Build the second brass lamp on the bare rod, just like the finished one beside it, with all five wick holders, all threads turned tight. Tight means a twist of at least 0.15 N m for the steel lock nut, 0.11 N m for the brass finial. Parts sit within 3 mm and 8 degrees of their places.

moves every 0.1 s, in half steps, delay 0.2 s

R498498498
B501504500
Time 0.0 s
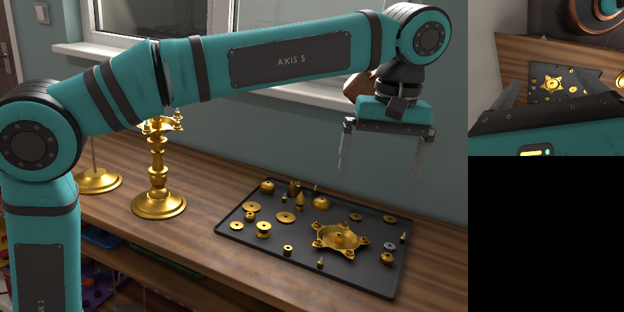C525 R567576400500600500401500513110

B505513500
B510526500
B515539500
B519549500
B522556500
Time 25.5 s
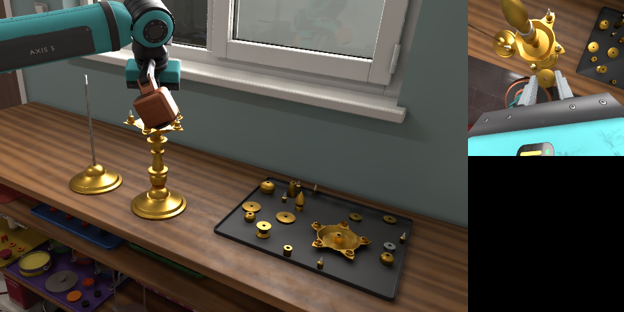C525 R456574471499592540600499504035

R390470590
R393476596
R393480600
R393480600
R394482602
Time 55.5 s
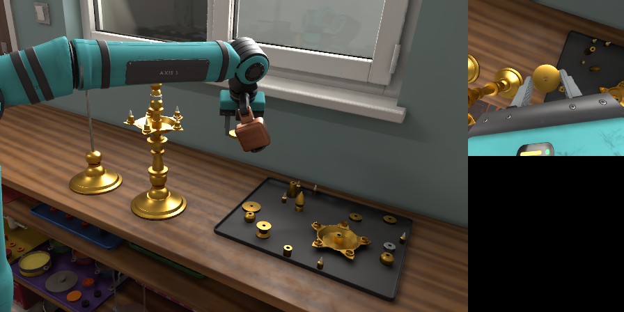C525 R504593500499592540600499504053

R393398537
R386406536502500500500
R380414533
R373424530
R367434528
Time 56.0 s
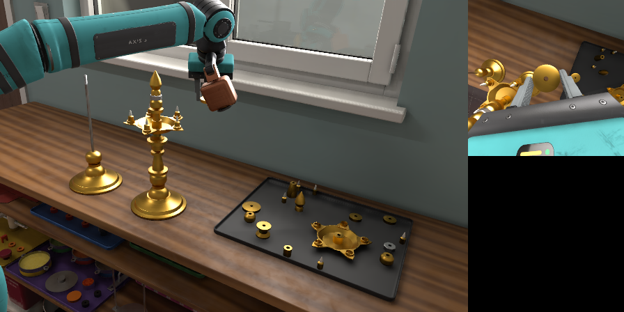C525 R484575508499592540600499504053

R362446525500500502500
R358456523
R355464520
R353470521
R351476519
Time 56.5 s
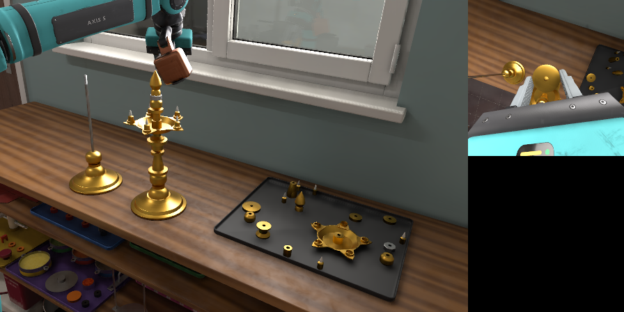C525 R457565513499592540600499503053

R351482521
R351490521
R351494521
R351498519
R353504519
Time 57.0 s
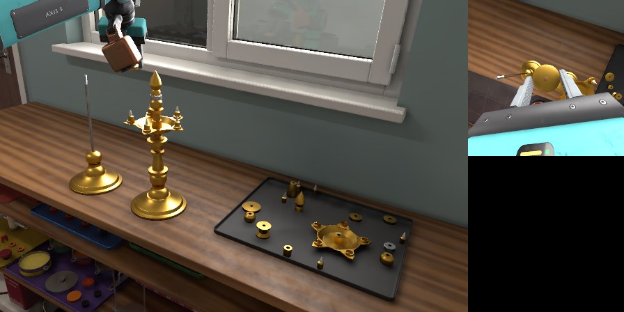C525 R427562518500592540600499503053

R369510516
R393518514502498502500
R430528509
R464532505
R488526500
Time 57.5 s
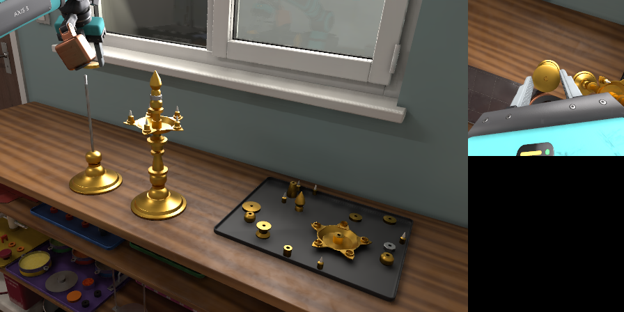C525 R402564521499591541600499503053

hold
hold
hold
hold
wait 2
R502498498
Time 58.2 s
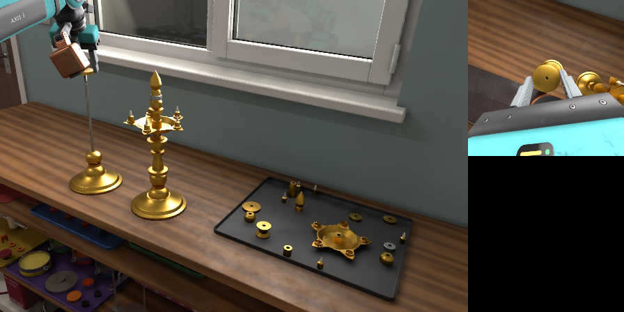C525 R401568521499591541600500504053

hold
hold
R500498498
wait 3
R500500498
R500502498
R500506498
R500508498
R500510498
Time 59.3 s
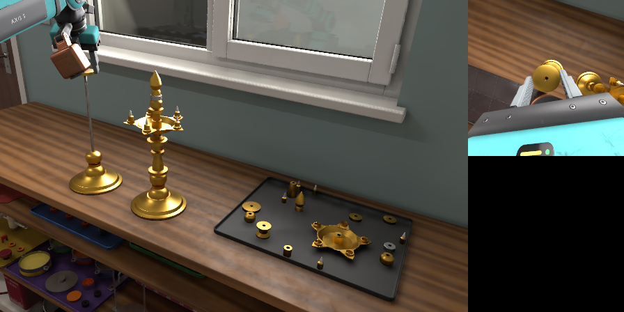C525 R401569522499591541600500504053

hold
hold
hold
hold
R499514496
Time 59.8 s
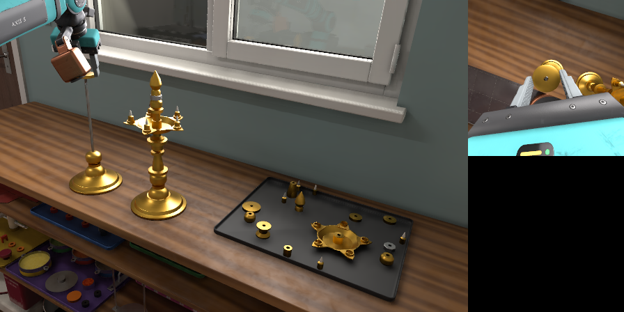C525 R401571522499591541600500504053

R499536496
R499570496
R500598498
R500620498498498502500
R500630498
R500634498
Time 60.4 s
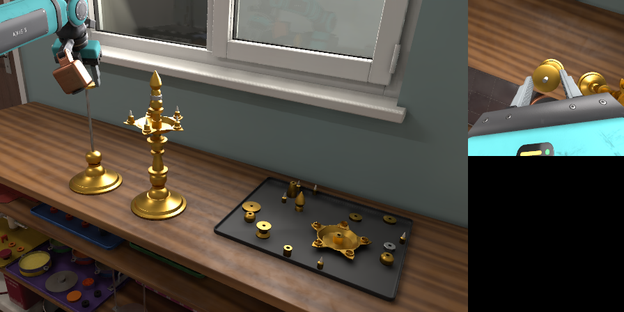C525 R401585522498591541600500504053

R500636498
R500636498
R500632498
R500616498
R500596498
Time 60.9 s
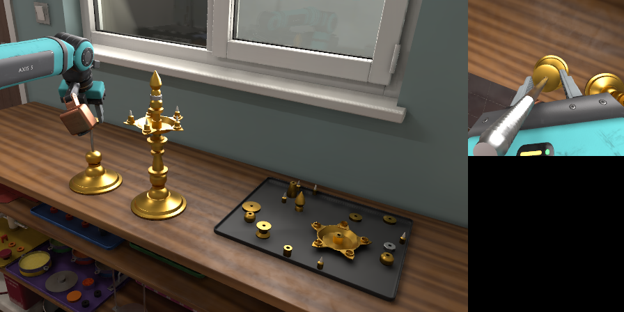C525 R401613522497591540600501505053

R499566496
R499540496
R499518496
R500504498
hold
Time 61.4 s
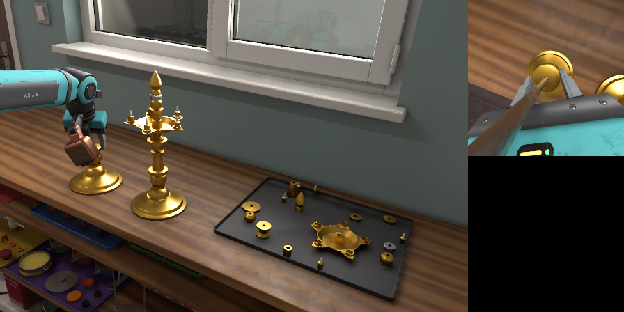C525 R401628522497592540600501505053

hold
R500500498500500500515
hold
hold
hold
R501490496
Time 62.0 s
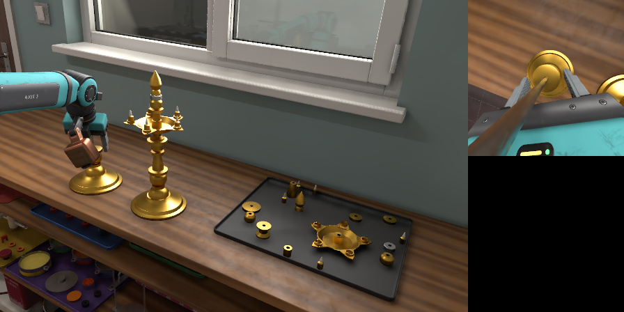C525 R401628521497592540600501505068

R505478493
R513468478
R520464452
R529466420502502500500
R533468391504506499500
R536474372504512499500
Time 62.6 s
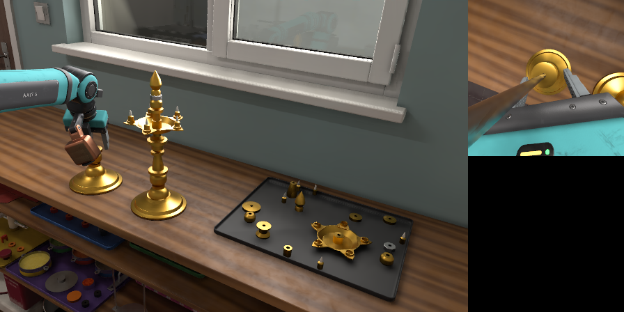C525 R404623516497591540600501505068

R537478365504516499500
R543480365506520499500
R552482367506522499500
R561484377506520499500
R573486395504516499500
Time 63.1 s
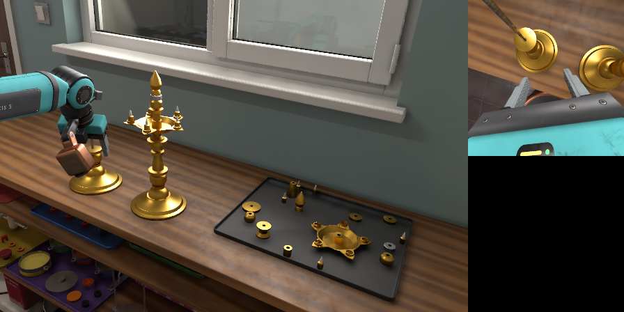C525 R411619492501590544600501496068

R583488413502512499500
R596490431
R604490441499504498503
R617492453
R628492460499500498500
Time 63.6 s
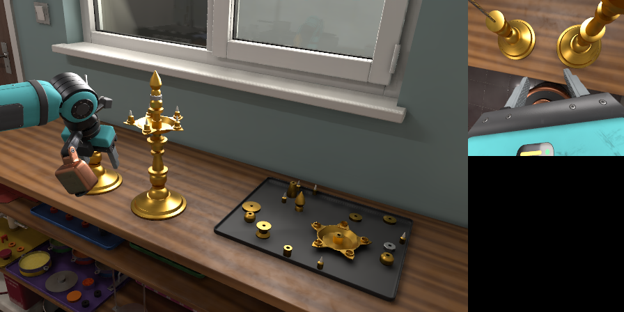C525 R428616472505588546599501487071

R639494467499498498500
R644496473499496498500
R647498480499496498500
R648500484497494499500
R648502490
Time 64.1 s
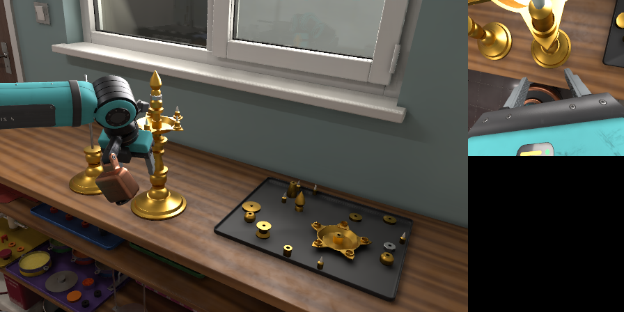C525 R452615466505588547599501489071

R647504496497494499500
R646504500497496499500
R645506504497494499500
R644508508
R643508509497496499500
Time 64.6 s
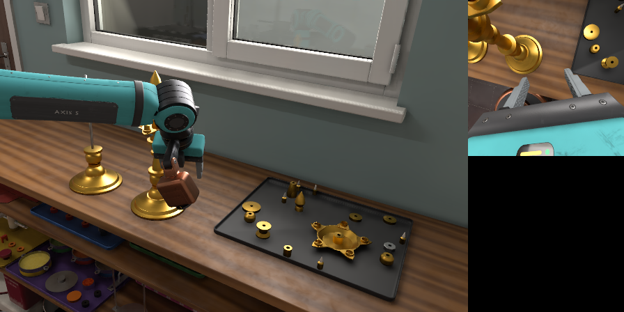C525 R482615464503589545600500493071

R641508512498496499500
R641506512498494499500
R641506514498494499500
R641506513
R640506513498496499500
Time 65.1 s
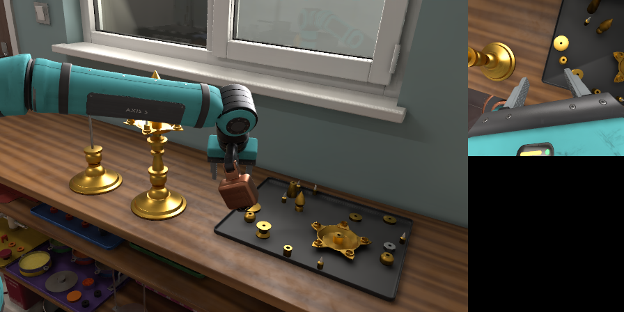C525 R511617467501590544600500497071

R640506515498496499500
R640506515498494499500
R639506515
R638504515498496498500
R635504512498496498500
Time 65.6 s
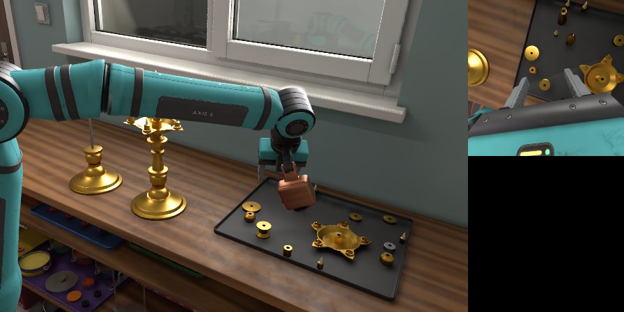C525 R540619470500591542600500501071

R617504511
R591502509500496500500
R558500506
hold
hold
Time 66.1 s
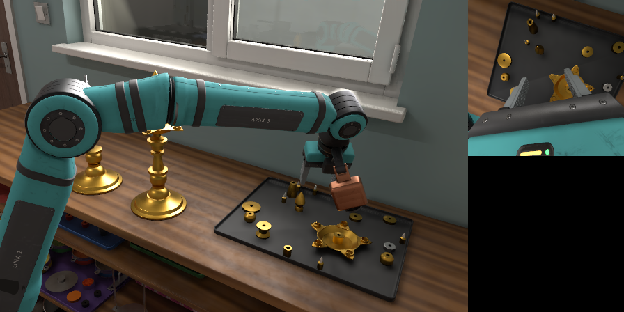C525 R566620473498591540600500504071

hold
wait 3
R496496499
hold
hold
hold
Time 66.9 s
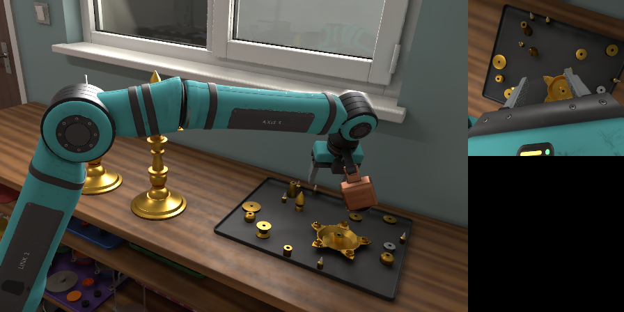C525 R567620473498591541600500504071

R498498502
R495502515500506498500
R488508535500510498500
R477516563500520500500
R469524590500528500475
R465532610500534500500
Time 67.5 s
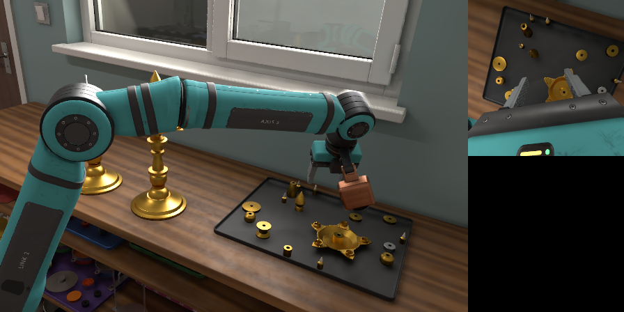C525 R566622478501591540600500499071

R462534620499538498500
R460536624499538498500
R459536623502538499500
R463544609502534499500
R470550590502528499500
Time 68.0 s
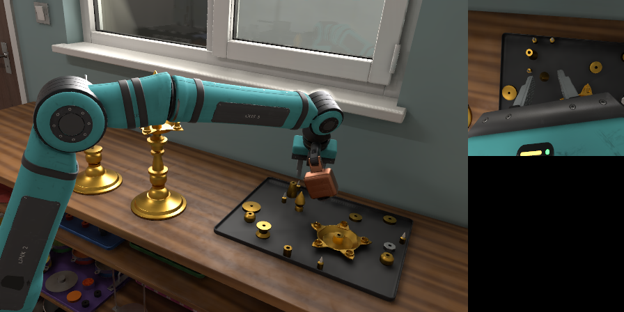C525 R560628499510592539597499476046

R479554556500518500500
R490550528
R496534508
R497516499
hold
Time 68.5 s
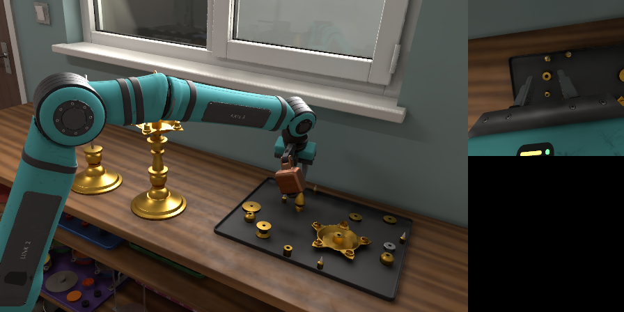C525 R555639514516592537592500461046

hold
hold
R499510498
R499526498
R499548498
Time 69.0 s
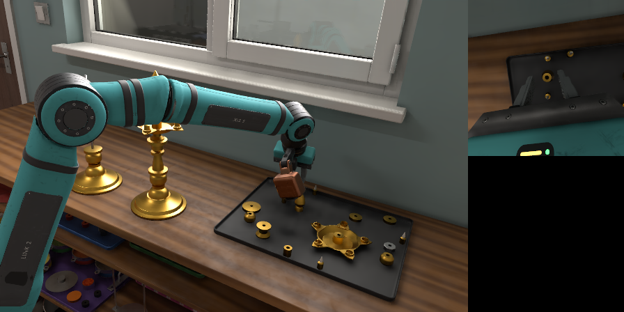C525 R555641514516592537592500461046

R499560498
R497558499502500499500
R497548499
R497528499
R498514497
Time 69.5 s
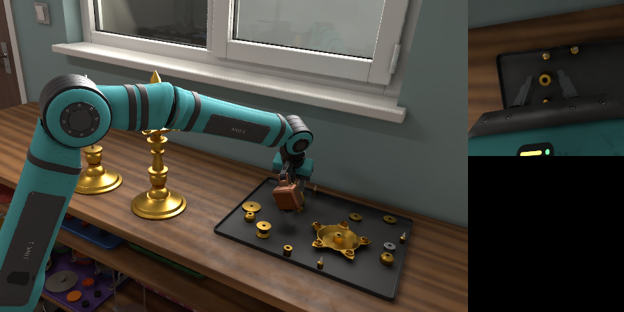C525 R555652514516591537592500462046

hold
R499498498500500500460
R499496498500500500460
R499496498500500500460
R499496498500500500490
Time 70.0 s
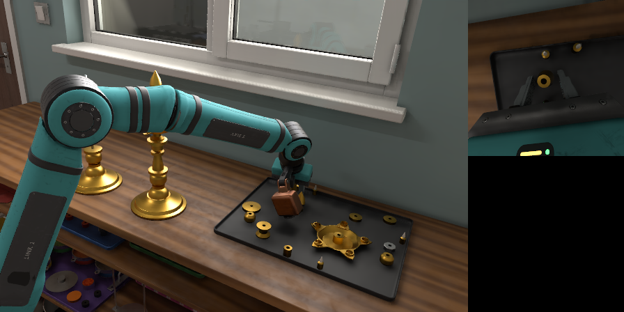C525 R555654514516591537592500462031

R499496498500500500490
R497496500500500500490
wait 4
R499476498
R496454498
R483422497
R464400498500496500500
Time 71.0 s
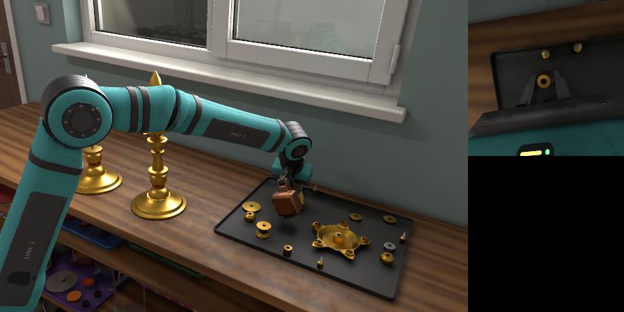C525 R555652514516591537592500462031

R438386499502494499500
R417382499500490500500
R402386498500490500500
R395390497500488500500
R392392498500488500500
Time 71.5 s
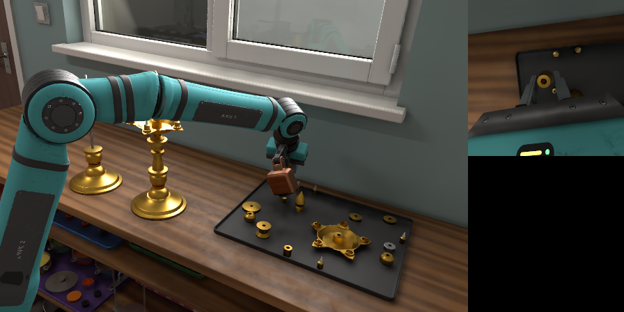C525 R545633514515591538594499465031

R388394498500486500500
R390392498500486500500
R389394499501486502500
R388394499501488502500
R389394499501488502500
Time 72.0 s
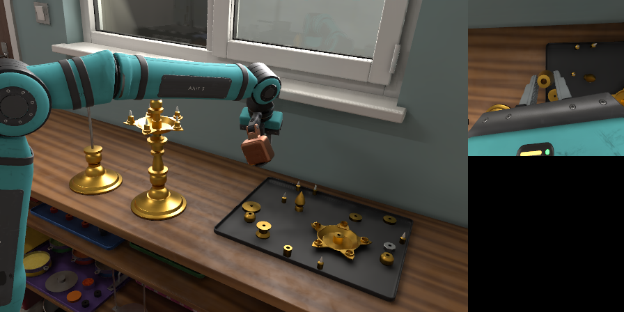C525 R524612514512592539596499473031

R387392498500488500500
R388394498500486500500
R385396498500486500500
R384400498503486501500
R380404497503488501500
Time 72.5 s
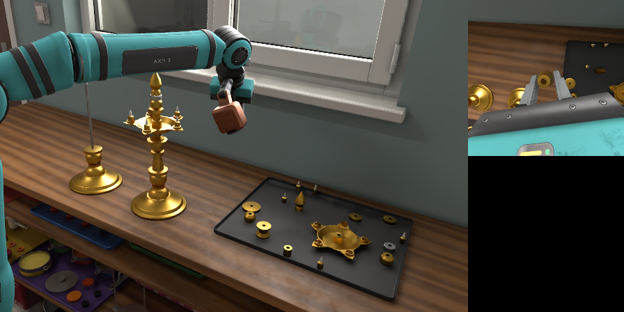C525 R501591514508592539598499481031

R375410499503488501500
R370416500500488500500
R366424499500488500500
R363432500500488500500
R360440501501490502500
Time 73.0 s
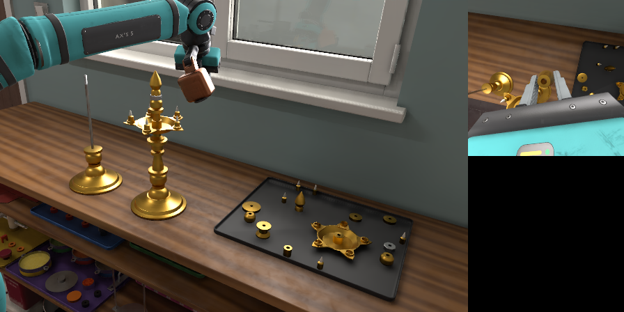C525 R476573514505591540599499490031

R357450504501490502500
R354458507501490502500
R351468510501490502500
R350476512501492502500
R350486517500492500500
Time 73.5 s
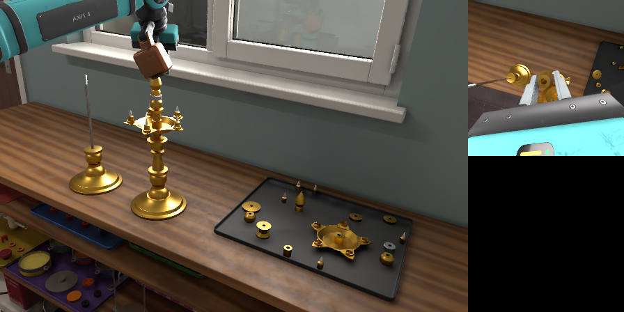C525 R445562515502592540600499497031

R348494519502492500500
R349502522502492500500
R353508522
R369516519500494502500
R391522516
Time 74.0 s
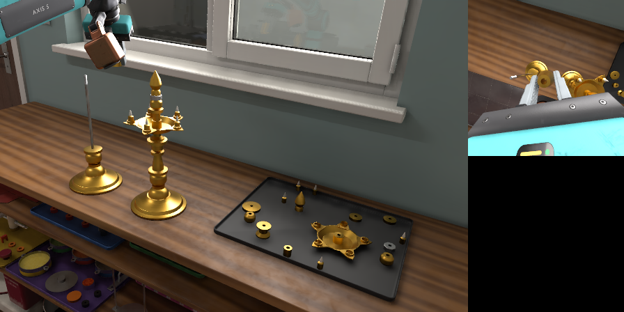C525 R418561518501591540600498501031

R429530510
R462532505
R488526502500498502500
hold
hold
